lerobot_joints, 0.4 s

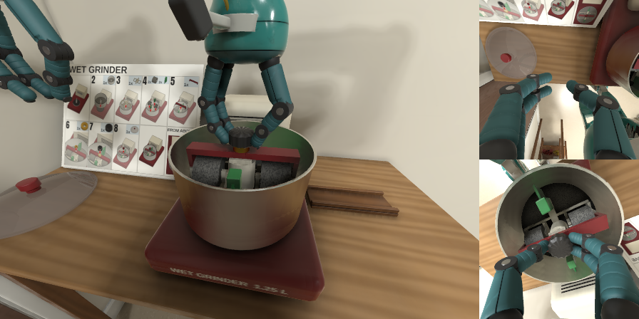R joints 96 39 -71 106 -90 90 -151, 405 -16 186, 0 1 -100, 54 84 0, 28, tips 0 -22 144, 12 22 145, -12 23 146. L joints 90 75 -63 112 -82 93 -44, 438 243 244, 1 0 -100, -21 -98 0, 22, tips 0 20 146, 12 -19 147, -12 -19 146. Torso joints 465. Base. Head -2 32. Camera 197 -4 275, 85 -4 -53, -4 -100 0
{"right_j1.pos": 96.4, "right_j2.pos": 39.2, "right_j3.pos": -71.5, "right_j4.pos": 105.9, "right_j5.pos": -89.7, "right_j6.pos": 90.0, "right_j7.pos": -150.8, "right_grip.pos": 22, "right_thumb_x.pos": 0.0, "right_thumb_y.pos": -22.5, "right_thumb_z.pos": 143.7, "right_index_x.pos": 11.5, "right_index_y.pos": 22.2, "right_index_z.pos": 145.4, "right_middle_x.pos": -11.5, "right_middle_y.pos": 23.4, "right_middle_z.pos": 145.9, "left_j1.pos": 89.5, "left_j2.pos": 74.8, "left_j3.pos": -63.3, "left_j4.pos": 112.1, "left_j5.pos": -81.8, "left_j6.pos": 93.0, "left_j7.pos": -43.8, "left_grip.pos": 17, "left_thumb_x.pos": 0.0, "left_thumb_y.pos": 20.0, "left_thumb_z.pos": 145.9, "left_index_x.pos": 11.5, "left_index_y.pos": -18.9, "left_index_z.pos": 146.6, "left_middle_x.pos": -11.5, "left_middle_y.pos": -18.8, "left_middle_z.pos": 146.5, "t1.pos": 465.1, "forward.pos": 0.0, "left.pos": 0.0, "turn_left.pos": 0.0, "pan.pos": -2.4, "tilt.pos": 32.0}

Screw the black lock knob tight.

{"right_j1.pos": 96.5, "right_j2.pos": 38.9, "right_j3.pos": -71.4, "right_j4.pos": 105.9, "right_j5.pos": -89.9, "right_j6.pos": 90.5, "right_j7.pos": -102.6, "right_grip.pos": 10, "right_thumb_x.pos": 0.0, "right_thumb_y.pos": 5.9, "right_thumb_z.pos": 130.4, "right_index_x.pos": 11.5, "right_index_y.pos": -1.0, "right_index_z.pos": 136.6, "right_middle_x.pos": -11.5, "right_middle_y.pos": -1.9, "right_middle_z.pos": 136.1, "left_j1.pos": 89.5, "left_j2.pos": 74.7, "left_j3.pos": -63.3, "left_j4.pos": 112.2, "left_j5.pos": -81.8, "left_j6.pos": 93.0, "left_j7.pos": -43.7, "left_grip.pos": 17, "left_thumb_x.pos": 0.0, "left_thumb_y.pos": 20.8, "left_thumb_z.pos": 145.5, "left_index_x.pos": 11.5, "left_index_y.pos": -18.7, "left_index_z.pos": 146.9, "left_middle_x.pos": -11.5, "left_middle_y.pos": -18.6, "left_middle_z.pos": 146.8, "t1.pos": 465.2, "forward.pos": 0.0, "left.pos": 0.1, "turn_left.pos": 0.0, "pan.pos": -2.5, "tilt.pos": 32.0}
